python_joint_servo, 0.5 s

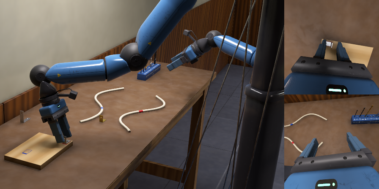R joints -6 -20 119 26 -53 143, 457 -97 150, 66 42 -62, 57 -82 5, 94. L joints 58 26 58 -12 -104 -33, 270 605 45, -35 -17 -92, -44 90 0, 36. Torso joints 816. Base. Camera -987 1409 768, 69 -63 -35, -66 -75 6
right.servo_j([-0.105, -0.348, 2.073, 0.454, -0.930, 2.497])
right.gripper.move(0.094)
left.servo_j([1.011, 0.457, 1.010, -0.215, -1.809, -0.571])
left.gripper.move(0.036)
torso.move(0.816)
base.move(0.000, 0.000, 0.000)

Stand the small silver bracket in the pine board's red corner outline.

left.servo_j([0.993, 0.303, 1.409, -0.239, -1.830, -0.570])
left.gripper.move(0.075)
